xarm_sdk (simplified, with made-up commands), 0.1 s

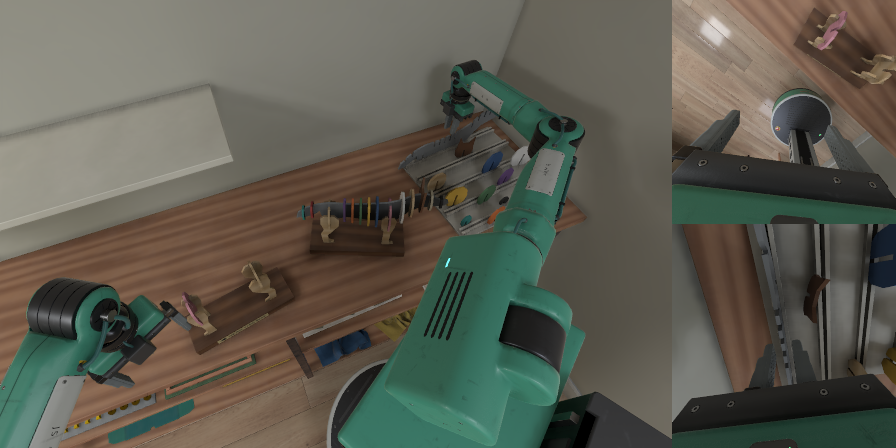R 435 -837 132, 0 1 -100, -92 40 0, 22. L 477 252 381, -1 0 -100, 0 -100 0, 110. Base. Camera 122 159 994, 37 -41 -83, -78 -62 -4
right.set_servo_cartesian([435.3, -836.6, 131.6, 179.7, 0.2, -113.8])
right.set_gripper_position(170)
left.set_servo_cartesian([476.9, 251.6, 380.6, 179.8, 0.6, 0.0])
left.set_gripper_position(850)
base.move(0.0, 0.0, 0.0)

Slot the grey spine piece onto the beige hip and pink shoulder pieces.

right.set_servo_cartesian([433.4, -850.2, 120.9, 180.2, -0.2, -114.8])
left.set_servo_cartesian([476.6, 252.1, 380.6, 179.8, 0.6, 0.0])
